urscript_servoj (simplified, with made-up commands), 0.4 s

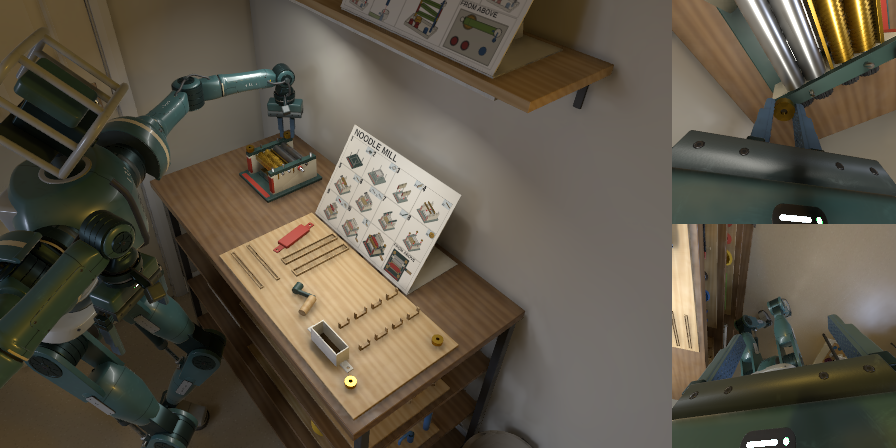R joints 129 70 -90 129 -55 109 -100, 281 -266 1114, -1 0 -100, -26 -97 0, 110. L joints 21 89 -23 58 -90 88 -120, 315 715 914, 0 0 -100, -100 -4 0, 25. Torso joints 361. Base. Camera 712 -801 1854, -11 75 -65, 99 15 0
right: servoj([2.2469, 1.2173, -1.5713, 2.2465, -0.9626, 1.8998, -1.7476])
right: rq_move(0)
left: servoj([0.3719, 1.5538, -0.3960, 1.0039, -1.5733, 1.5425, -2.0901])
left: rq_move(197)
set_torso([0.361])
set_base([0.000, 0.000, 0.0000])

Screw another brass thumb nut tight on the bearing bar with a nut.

left: servoj([0.3633, 1.5602, -0.3978, 1.0067, -1.5628, 1.5380, -2.1530])
left: rq_move(219)
set_base([0.000, 0.000, -0.0001])
